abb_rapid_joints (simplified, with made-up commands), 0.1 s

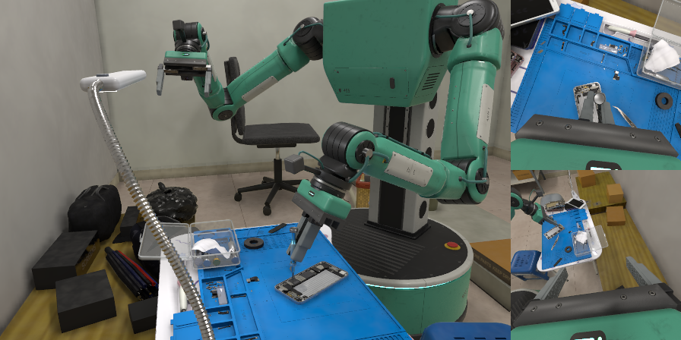R joints 34 47 -11 118 -108 83 -11, 593 -278 329, 54 50 -68, 73 -67 8, 110. L joints 30 10 -14 88 22 -86 -12, 707 185 74, 42 -21 -88, -46 -89 -1, 9. Torso joints 387. Camera 1198 578 410, -68 -68 -28, -70 71 -3
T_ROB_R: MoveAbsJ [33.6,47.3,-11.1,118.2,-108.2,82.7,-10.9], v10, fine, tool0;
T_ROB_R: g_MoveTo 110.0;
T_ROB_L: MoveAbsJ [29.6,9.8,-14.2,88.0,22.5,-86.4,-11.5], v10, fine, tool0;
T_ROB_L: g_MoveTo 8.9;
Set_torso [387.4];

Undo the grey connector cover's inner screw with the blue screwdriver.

T_ROB_R: MoveAbsJ [33.7,47.2,-11.2,118.1,-108.3,82.7,-10.9], v10, fine, tool0;
T_ROB_L: MoveAbsJ [28.1,4.7,-13.9,88.9,7.4,-87.4,8.7], v300, fine, tool0;
T_ROB_L: g_MoveTo 0.5;
